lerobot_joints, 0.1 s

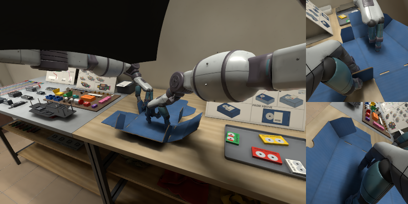R joints 86 38 -100 91 97 -37 -32, 666 -30 872, 0 0 -100, 23 97 0, 54, tips 21 7 154, 20 109 155, 8 54 91. L joints 84 15 -89 29 126 -84 -79, 790 114 888, -33 1 -95, 3 100 -1, 0, tips 22 -48 152, 30 -65 154, 6 -67 154. Torso joints 547. Base. Camera 116 -264 1279, 82 38 -43, 40 -92 -4
{"right_j1.pos": 86.2, "right_j2.pos": 37.7, "right_j3.pos": -100.3, "right_j4.pos": 91.1, "right_j5.pos": 96.5, "right_j6.pos": -37.0, "right_j7.pos": -32.3, "right_grip.pos": 46, "right_thumb_x.pos": 21.2, "right_thumb_y.pos": 6.7, "right_thumb_z.pos": 153.6, "right_index_x.pos": 20.1, "right_index_y.pos": 108.8, "right_index_z.pos": 154.7, "right_middle_x.pos": 8.3, "right_middle_y.pos": 54.3, "right_middle_z.pos": 90.8, "left_j1.pos": 84.2, "left_j2.pos": 15.1, "left_j3.pos": -89.2, "left_j4.pos": 29.4, "left_j5.pos": 125.6, "left_j6.pos": -84.2, "left_j7.pos": -79.0, "left_grip.pos": 0, "left_thumb_x.pos": 21.7, "left_thumb_y.pos": -47.8, "left_thumb_z.pos": 152.2, "left_index_x.pos": 29.6, "left_index_y.pos": -65.5, "left_index_z.pos": 154.2, "left_middle_x.pos": 6.2, "left_middle_y.pos": -67.3, "left_middle_z.pos": 154.3, "t1.pos": 547.2, "forward.pos": 0.0, "left.pos": 0.0, "turn_left.pos": 0.0}

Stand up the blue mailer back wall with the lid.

{"right_j1.pos": 84.9, "right_j2.pos": 37.7, "right_j3.pos": -100.1, "right_j4.pos": 90.3, "right_j5.pos": 97.3, "right_j6.pos": -36.3, "right_j7.pos": -34.4, "right_grip.pos": 48, "right_thumb_x.pos": 21.6, "right_thumb_y.pos": 5.0, "right_thumb_z.pos": 153.7, "right_index_x.pos": 21.0, "right_index_y.pos": 110.8, "right_index_z.pos": 154.8, "right_middle_x.pos": 8.3, "right_middle_y.pos": 54.4, "right_middle_z.pos": 90.2, "left_j1.pos": 84.4, "left_j2.pos": 14.6, "left_j3.pos": -89.1, "left_j4.pos": 28.3, "left_j5.pos": 125.5, "left_j6.pos": -84.6, "left_j7.pos": -79.4, "left_grip.pos": 0, "left_thumb_x.pos": 23.6, "left_thumb_y.pos": -68.0, "left_thumb_z.pos": 144.0, "left_index_x.pos": 28.9, "left_index_y.pos": -51.5, "left_index_z.pos": 148.5, "left_middle_x.pos": 6.6, "left_middle_y.pos": -59.4, "left_middle_z.pos": 150.8, "t1.pos": 546.0, "forward.pos": 0.1, "left.pos": 0.0, "turn_left.pos": 0.0}
